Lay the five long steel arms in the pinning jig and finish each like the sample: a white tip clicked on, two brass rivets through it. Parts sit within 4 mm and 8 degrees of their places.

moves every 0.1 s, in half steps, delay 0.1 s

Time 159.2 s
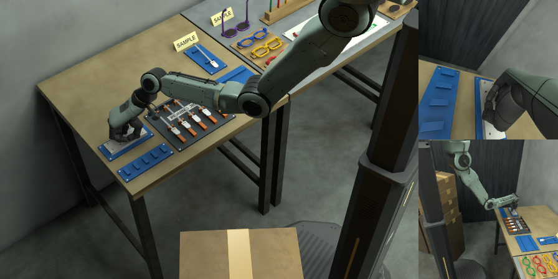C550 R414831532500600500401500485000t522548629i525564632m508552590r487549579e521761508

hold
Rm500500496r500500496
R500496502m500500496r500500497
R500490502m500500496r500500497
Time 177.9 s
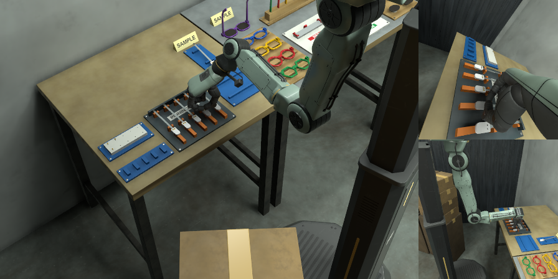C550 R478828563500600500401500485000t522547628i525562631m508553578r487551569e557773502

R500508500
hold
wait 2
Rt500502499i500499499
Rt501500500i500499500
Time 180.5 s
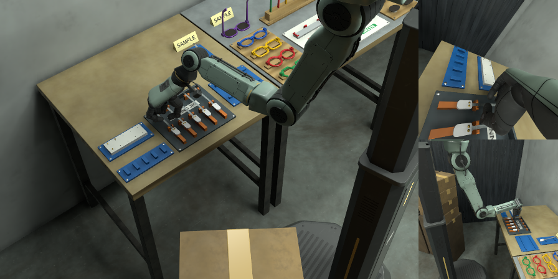C550 R443826549501600500401501484003t522540629i524572631m508553589r487549580e541769507

R401498463
R401500463
R403500463
R407498465
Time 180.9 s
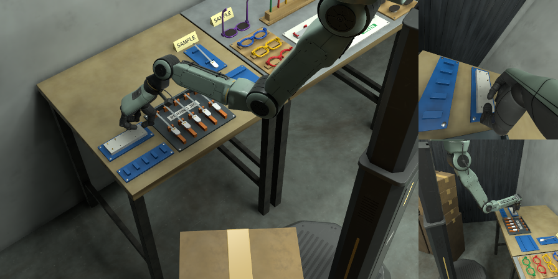C550 R421827541501600500401501484003t522540629i524572631m508553589r487549580e526762510

R423498471
R447498480
R470500491
R490500498
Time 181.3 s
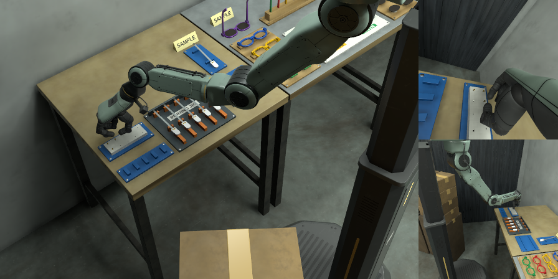C550 R405826534501600500401501485003t522540629i524572631m508553589r487549580e512754511

hold
R502500500
hold
R500506500
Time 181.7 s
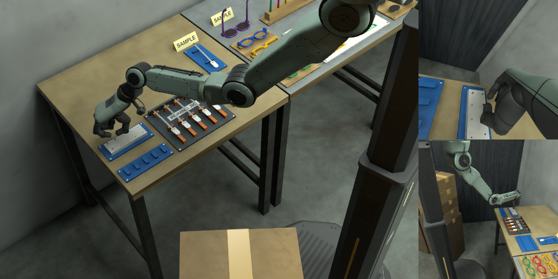C550 R403826534500600500401500485003t522540629i524572631m508553589r487549580e510753511

R500516500
R500522500
R500520500
R502514500
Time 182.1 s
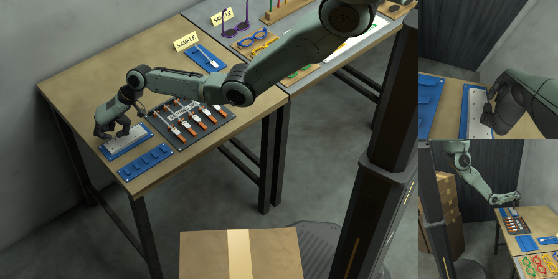C550 R403829534500600500401500485003t522540629i524572631m508553589r487549580e510753511

hold
R500500500
Rt500502500i500498500
Rt500505500i501495500
hold
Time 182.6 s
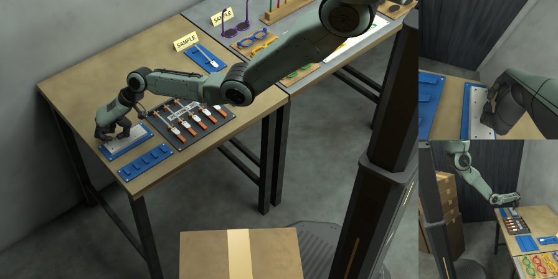C550 R403831534500600500401500485003t522541629i524572631m508553589r487549580e509752511

Rt500504500i501495500
Rt500503500i500495500
Rt500503500i500495500
Rt500504500
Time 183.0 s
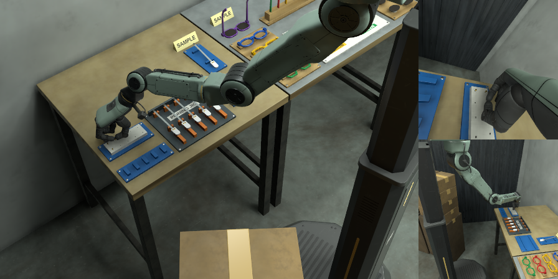C550 R403831534500600500401500485000t522546629i525566631m508553590r487549580e509752511

Rt500501500i500499500
Rt500501498i500497498m500500499r500500499
Rt501502497i501496497m500500496r500500496
hold
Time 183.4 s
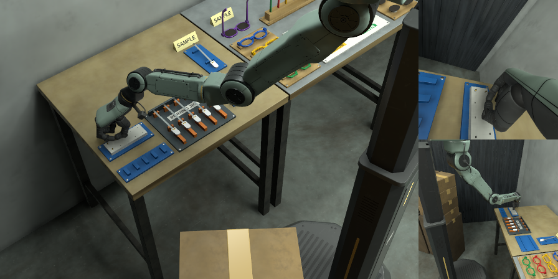C550 R403831534500600500401500485000t522547629i525563631m508553589r487549579e509752511

Rt500504499m500500496r500500496
R500492500t500504499i500497499m500500496r500500497
R502484500m500500496r500500497
R508476504m500500496r500500497
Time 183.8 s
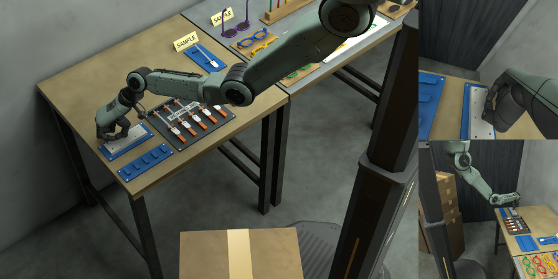C550 R403830534500600500401500485000t522547629i525563630m508553584r487549574e510753511

R520474509m500500496r500501497
R545482518t500502499i500498499m500500498
R571494526m500500501r500501500
R587500535m500500501
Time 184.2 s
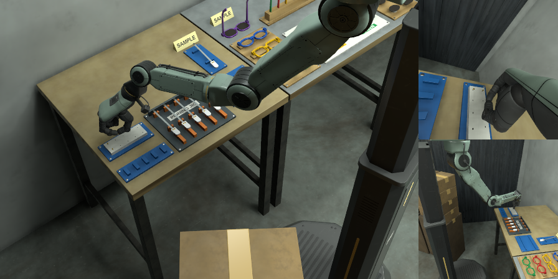C550 R408826536500600501401500485000t522547629i525562631m508553579r487550571e516757510

R595502537t501503499i501497499
R597502537t501503498m500500499r500500499
R597502537t501504498i501497498r500501499
R595502537i500497498m500501498r500501498
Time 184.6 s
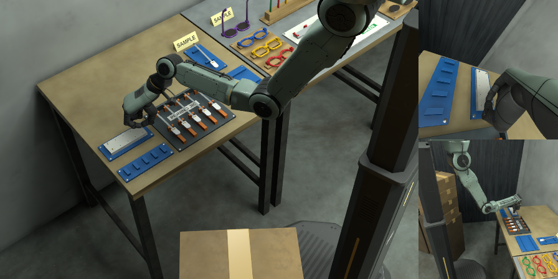C550 R428825544499600501401499485000t522547629i526562631m508553580r487550571e532765509

R597502537
R597502539
R597502537
R597502537
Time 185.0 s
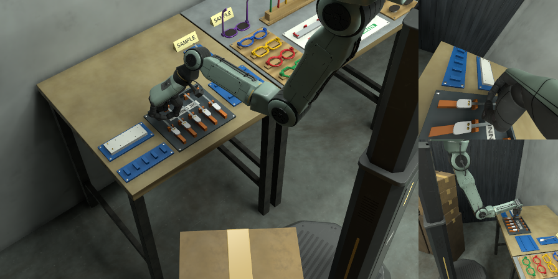C550 R447825551499600501401499485000t522547629i525562631m508554578r487551569e545770506

R595502537
R593502537
R585502535
R561504524
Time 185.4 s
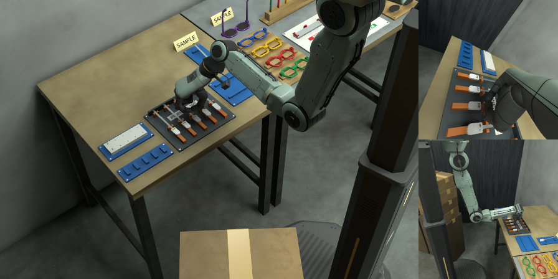C550 R470825560499600500401499485000t522547629i525562631m508554578r487551569e555772503

R538506515
R518506509
Rt501503499i501498499
R500500500i500498499m500499502r500499502
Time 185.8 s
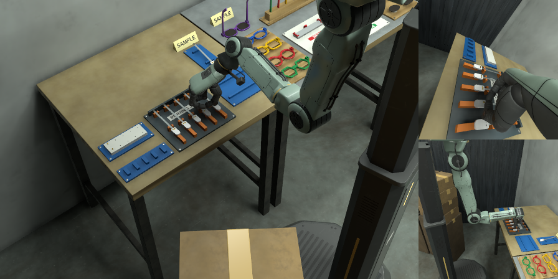C550 R480826564499600500401500485000t522547629i525562631m508554578r487551569e558773502

hold
R500500500m500499503r500499503
R500506500
R500512500
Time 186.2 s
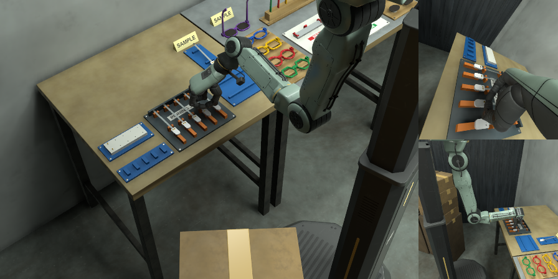C550 R480826564500600500401500485000t522547629i525563631m508553580r487550571e558773502

R500512500
R500510500
R500510500
hold
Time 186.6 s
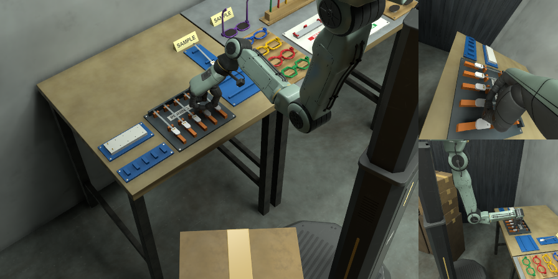C550 R480828564500600500401500485000t523547629i525563631m508552581r487550573e557773502

Rt500503499
Ri500497499m500500499r500500499
Ri501496498
Rm500501498r500501498
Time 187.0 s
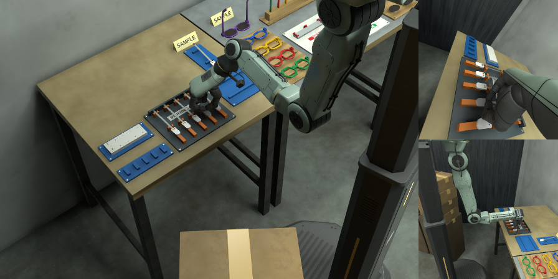C550 R480829564500600500401500484000t522548629i525563631m508552581r487550572e558773502

Rt501504498
hold
hold
Rt500502499i500498499
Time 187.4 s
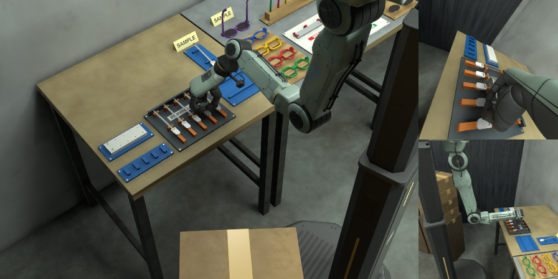C550 R480829564500600500401500485000t522547629i525563631m508553579r487551571e558773502

Rt499500500i500499500
Rt500499500i500501500
hold
Rt500498500i500502500m500500501r500500501
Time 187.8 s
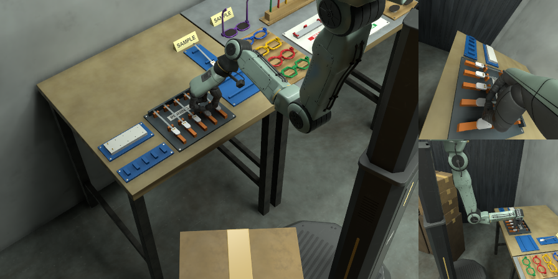C550 R480829564500600500401500485000t522547629i525563631m508553579r487551571e558773502

Rt500495500i499506500m500499505r500499504
Rt500493500i499508500m500500507r500499506
Rt500495500m500500507r500499506
Rt500498500m500500503r500499505
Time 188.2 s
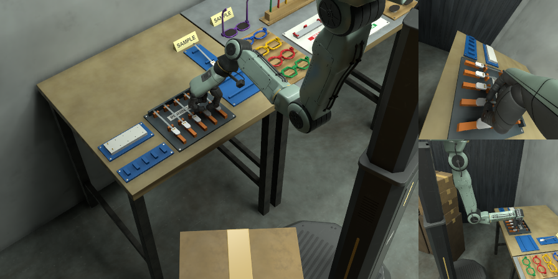C550 R480829564500600500401500485000t522542629i525569631m508553584r487550574e558773502

Rm500500502
R500494500m500500502
R498484498
R486482492
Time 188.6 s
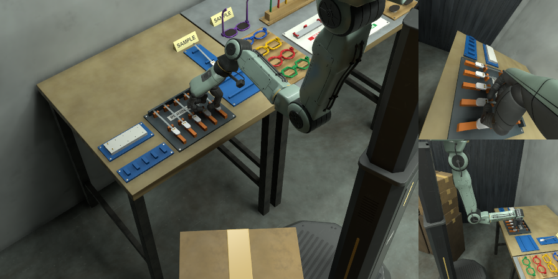C550 R480829564500600500401500485003t522540629i524572631m508553588r487549579e558773502

R469490483
R445496472
R425500461
R413500455
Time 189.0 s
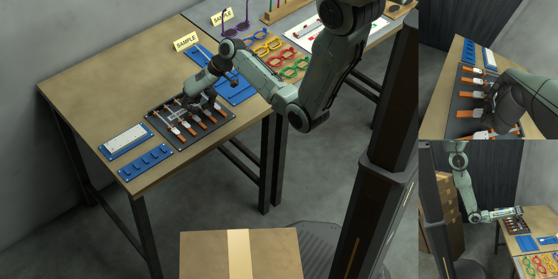C550 R473826560500600500401500485003t522540629i524572631m508553589r487549579e556772503

R410500453
R410500451
R410498453
R410500453
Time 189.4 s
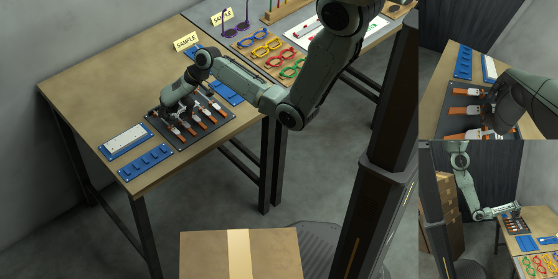C550 R453826550501600500401501485003t522540629i524572631m508553589r487549579e548771504

R410500453
R410500453
R410498451
R410498453
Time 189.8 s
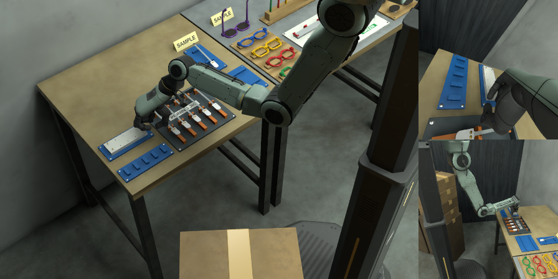C550 R434826539501600500401501485003t522540629i524572631m508553589r487549579e536768505

R410498453
R411500455
R415500457
R431498464
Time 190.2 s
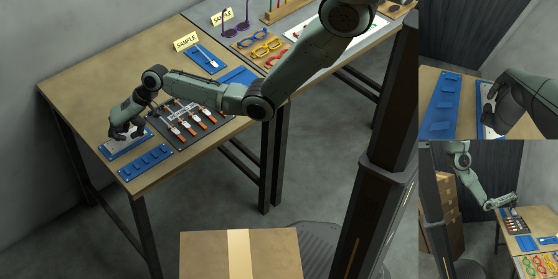C550 R414826529501600500401501484003t522540629i524572631m508553589r487549579e522761506

R453498474
R474500487
hold
hold
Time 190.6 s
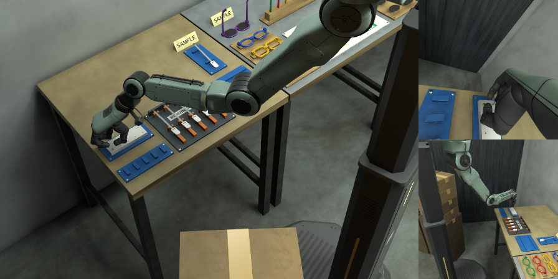C550 R403826523501600500401501484003t522540629i524572631m508553589r487549579e512756506

R500498502
hold
hold
R500512500
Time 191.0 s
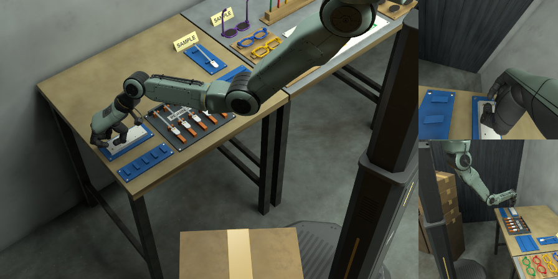C550 R403826523500600500401500485003t522540629i524572631m508553589r487549579e512756506

R500522500
R500522500
R500516500
R502510500
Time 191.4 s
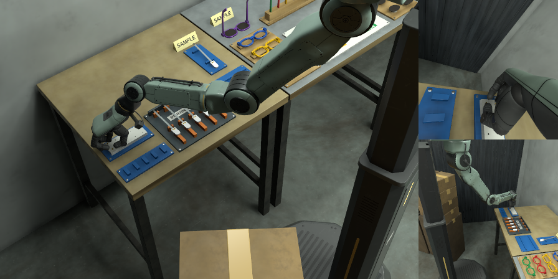C550 R402830523500600500401500484003t522540629i524572631m508553589r487549579e511755506

hold
hold
R500500500t500502500i500498500
Rt500505500i500494500
Rt500505500
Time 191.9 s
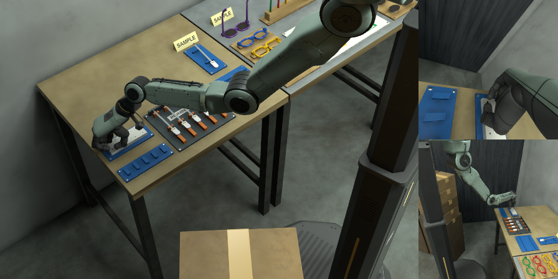C550 R403831523500600500401500485002t522541629i524571631m508553589r487549579e511755506

Rt500505499i500494499
Rt500504499i501495499
Rt500503500
Rt500503500
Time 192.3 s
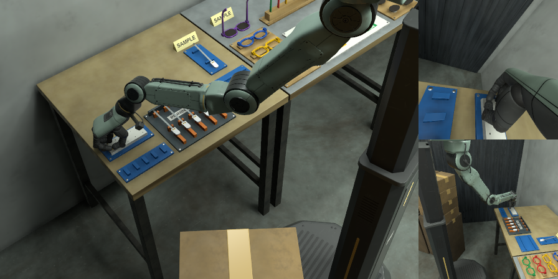C550 R402831523500600500401500485000t522547629i525564631m508553589r487549579e511755506

Rt500500499
Rt501502498i501497498m500500497r500500498
Rm500500496r500500496
Rt501503498i500496498
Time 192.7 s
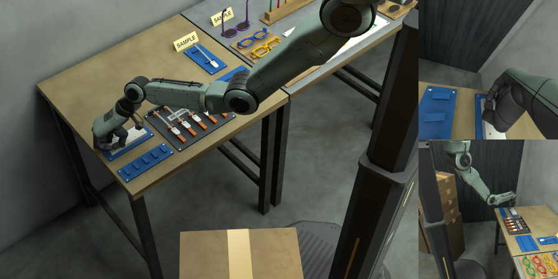C550 R402831523500600500401500485000t522547628i526563630m508553587r487549578e511755506

R500498500i500497499m500500496r500500497
R500492500m500500496r500500497
R502486500m500500496r500500497
R510476504m500500496r500500497
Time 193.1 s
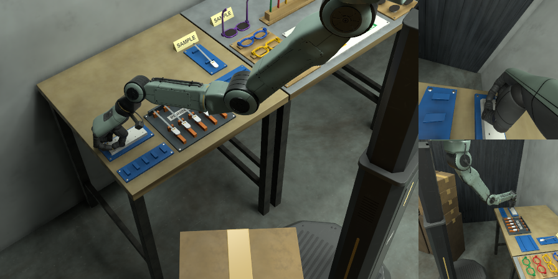C550 R402830523500600500401500485000t522547628i525562630m508553582r487549574e511755506

R522472511m500500496r500501497
R545482526
R571496538
R584500547r499501499
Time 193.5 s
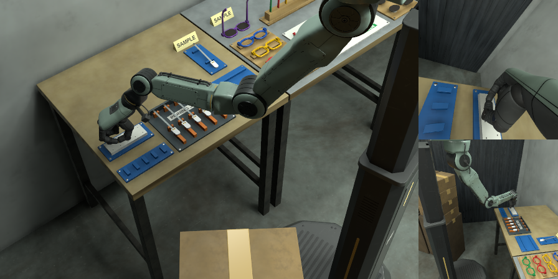C550 R410826527500600501401500485000t522547628i525562630m508553578r487550570e517759506

R590500551
R592502551
R592502551
R594502551
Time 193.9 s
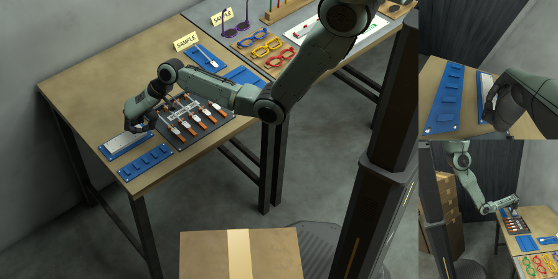C550 R427825536499600500401499485000t522547628i525562630m508553578r486551570e533766506

R594502551
R592502551
R592502553
R592502551
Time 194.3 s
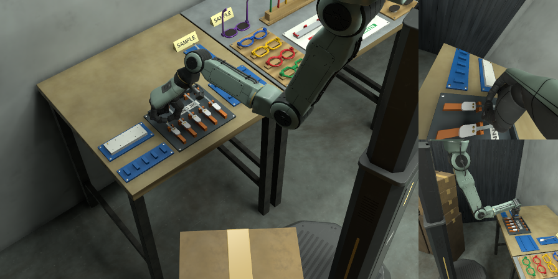C550 R450825549499600500401499485000t522547628i525562630m508553578r486551570e545770505

R594502551
R594502551
R592500551
R588502551
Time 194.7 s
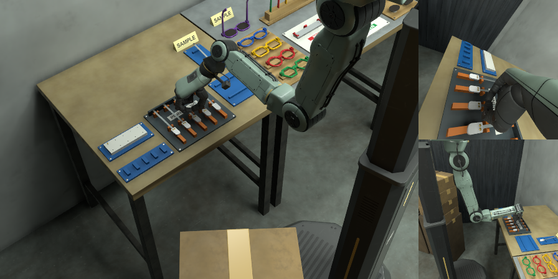C550 R470825560499600500401499485000t522547628i525562630m508553578r486551570e554772503

R580502547
R561504534
R537506521
R518504511
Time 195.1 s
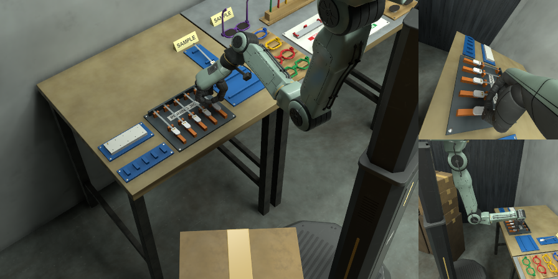C550 R485826568499600500401499485000t522547628i525562630m508553578r486551570e558773504

hold
hold
hold
R500508498
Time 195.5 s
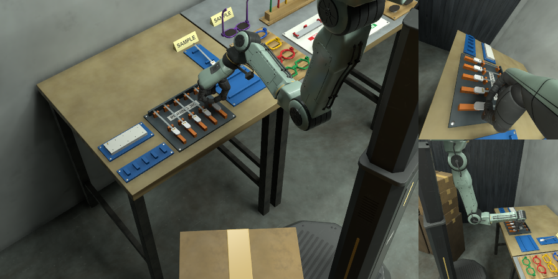C550 R487826570500600500401500485000t522547628i525562630m508553578r486551570e558772504

R500514498
R500514500
R498512500
hold
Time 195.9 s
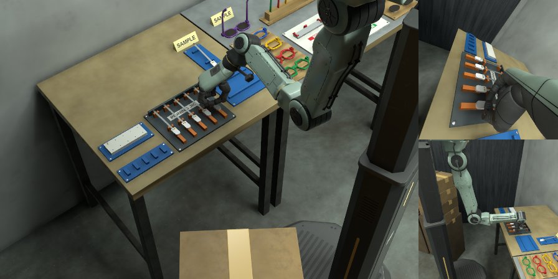C550 R487829569500600500401500485000t522547628i525562630m508553578r486551570e558773504

R500502500
hold
hold
Rt500503499i500498499
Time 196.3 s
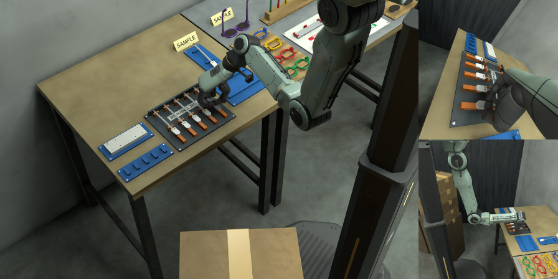C550 R487829569500600500401500485000t522547628i525562630m508553578r486551570e558773504

Rt500501500i500499500
Rt500499500i500501500
hold
Rt500498500i500502500m500500501r500500501
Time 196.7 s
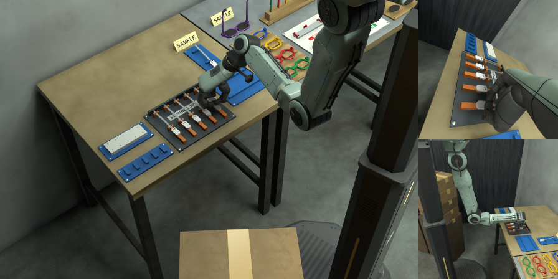C550 R487829569500600500401500485000t522546629i525563631m508553578r486551570e558773504

Rt500495500i499506500m500499506r500499505
Rt500494500i499508500m500500507r500499506
Ri499507500m500500507r501499506
Rt500499500m500500506r501499505
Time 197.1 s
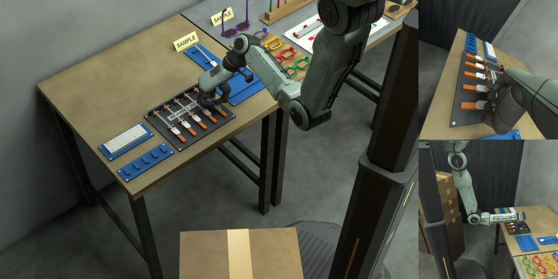C550 R487829569500600500401500485001t522541629i524570630m508552584r486549575e558773504

hold
R500498500r500499502
R500488500m500500501r500500501
R494480498
